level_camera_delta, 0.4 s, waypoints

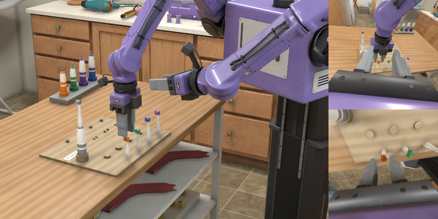R -111 642 1434, 0 100 0, 46 0 89, 30. L -8 460 1337, -71 25 66, 69 1 73, 42. Base. Camera 742, 0 37 93, 100 0 0

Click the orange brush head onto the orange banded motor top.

R500578501500499500500 L500500500 B500500500
